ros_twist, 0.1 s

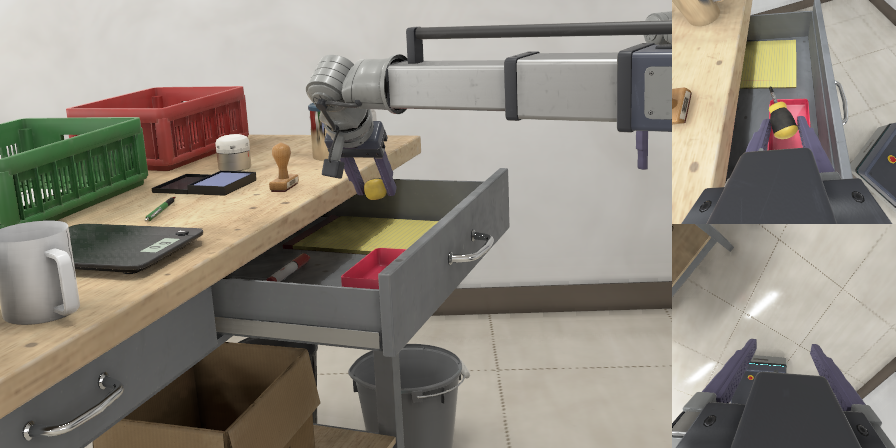R 793 -170 861, 0 0 -100, 0 -100 0, 80. L 715 445 917, 49 -42 -76, -66 -75 -1, 39. Camera -607 995 1255, 91 -33 -27, -36 -93 -7

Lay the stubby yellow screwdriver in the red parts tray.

right_twist: {linear: {x: 0.000, y: 0.000, z: 0.000}, angular: {x: 0.00, y: 0.00, z: 0.00}}
right_gripper: {position: 0.080}
left_twist: {linear: {x: -0.006, y: -0.006, z: -0.001}, angular: {x: 0.01, y: 0.02, z: -0.13}}
left_gripper: {position: 0.001}
